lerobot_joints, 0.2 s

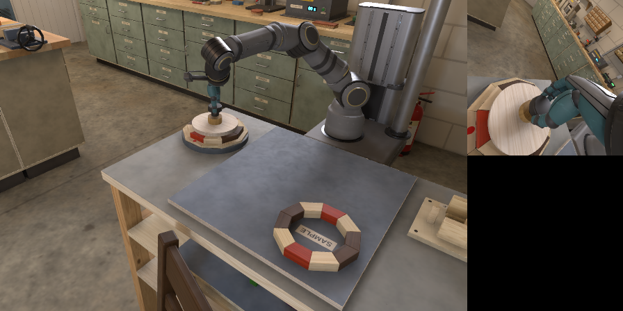R joints -131 -44 -132 60 -59 110 127, 444 -274 104, 1 0 -100, -77 -63 -1, 36, tips 10 14 104, 18 62 105, 3 62 105. Torso joints 428. Base. Camera 1136 350 535, -66 -52 -55, -63 78 1
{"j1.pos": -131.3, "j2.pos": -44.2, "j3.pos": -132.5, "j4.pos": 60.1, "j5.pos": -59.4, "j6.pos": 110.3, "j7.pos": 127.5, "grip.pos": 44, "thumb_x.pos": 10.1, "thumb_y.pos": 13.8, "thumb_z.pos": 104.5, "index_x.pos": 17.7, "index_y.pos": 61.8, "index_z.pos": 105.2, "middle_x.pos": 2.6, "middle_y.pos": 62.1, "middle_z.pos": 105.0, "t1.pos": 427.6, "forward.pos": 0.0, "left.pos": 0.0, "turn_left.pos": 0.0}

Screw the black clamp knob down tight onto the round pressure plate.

{"j1.pos": -133.7, "j2.pos": -47.1, "j3.pos": -133.8, "j4.pos": 54.7, "j5.pos": -59.0, "j6.pos": 114.7, "j7.pos": 131.0, "grip.pos": 26, "thumb_x.pos": 15.8, "thumb_y.pos": 41.8, "thumb_z.pos": 96.6, "index_x.pos": 17.0, "index_y.pos": 46.3, "index_z.pos": 101.3, "middle_x.pos": 3.3, "middle_y.pos": 54.0, "middle_z.pos": 102.9, "t1.pos": 427.7, "forward.pos": 0.1, "left.pos": -0.2, "turn_left.pos": 0.0}
